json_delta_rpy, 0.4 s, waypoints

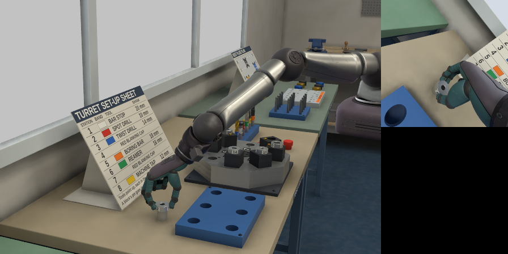R 455 660 46, 0 0 -100, 87 50 0, 31, tips 15 23 124, 24 68 125, 6 70 125, -10 40 64, -21 39 58. Base. Camera -185 1636 590, 48 -83 -27, -86 -50 2

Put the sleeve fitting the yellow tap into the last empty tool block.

{"arm": {"position": {"x": -0.3, "y": -4.0, "z": 38.0}, "grip": 0.16, "thumb": {"thumb_x": 2.2, "thumb_y": 21.2, "thumb_z": -5.5}, "index": {"index_x": -1.0, "index_y": -8.9, "index_z": -2.1}, "middle": {"middle_x": -0.6, "middle_y": -9.9, "middle_z": -3.4}, "ring": {"ring_x": 0.1, "ring_y": 0.0, "ring_z": -4.3}, "little": {"little_x": 1.0, "little_y": 0.5, "little_z": -2.9}}, "base": {"forward": -0.3, "left": 0.3, "turn_left": 0.0}}
